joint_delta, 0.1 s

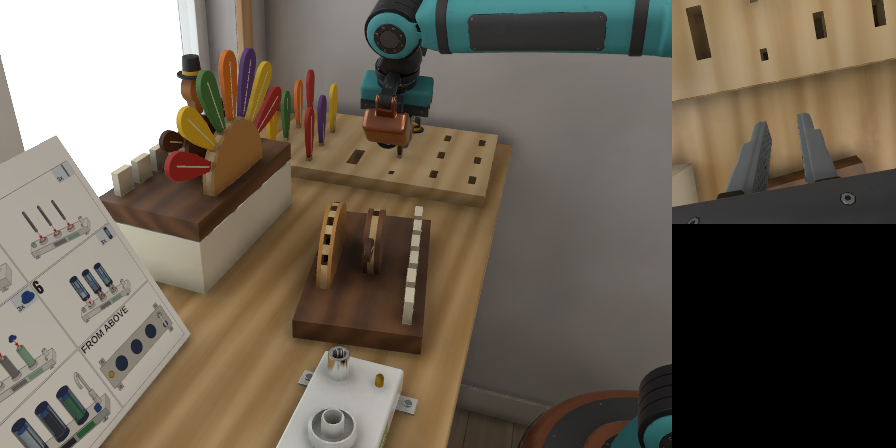R joints 5 -5 102 -19 80 -96, 610 -120 138, 3 -33 -94, -100 -7 -1, 24. Base. Camera 395 855 554, 27 -82 -51, -95 -33 3

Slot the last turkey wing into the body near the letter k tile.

R592529480555478413500
